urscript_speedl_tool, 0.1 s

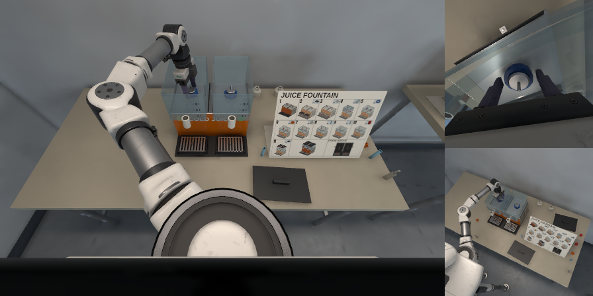R -139 526 631, 9 100 -2, 23 0 97, 69. Base. Head 0 58. Camera 727, 0 85 53, 100 0 0

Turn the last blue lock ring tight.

speedl(in_tool([0.000, -0.003, 0.000, -0.22, 0.01, -2.18]), a=5)
rq_move(95)
set_base([0.000, 0.000, 0.00])
set_head([0.00, 0.00])
